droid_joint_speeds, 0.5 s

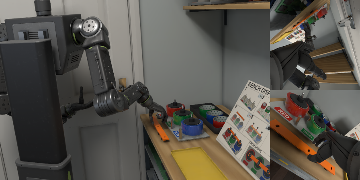R joints -32 16 13 119 -13 -72 66, 281 -409 47, 0 0 -100, 44 -90 0, 38, tips 13 14 104, 20 65 105, 5 65 105, -9 34 55, -18 33 50. L joints -21 10 -36 91 137 -60 57, 251 -72 204, 28 -39 88, -1 91 41, 81, tips 13 10 103, 18 -89 104, 3 -90 105, -11 -90 102, -24 -88 86. Torso joints 920. Base. Camera -1088 -735 607, 92 29 -27, 28 -96 -7

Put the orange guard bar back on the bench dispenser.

[0.04, -0.03, -0.03, -0.18, -0.04, 0.15, 0.04, 0.59, -0.001, 0.002, 0.000, -0.002, -0.004, 0.000, -0.002, -0.003, 0.000, 0.000, 0.000, 0.000, 0.000, 0.000, 0.000, 0.00, 0.00, 0.00, 0.00, 0.00, 0.00, 0.00, 0.00, 0.000, 0.000, 0.000, 0.000, 0.000, 0.000, 0.000, 0.000, 0.000, 0.000, 0.000, 0.000, 0.000, 0.000, 0.000, 0.000, 0.000, 0.000, 0.000]
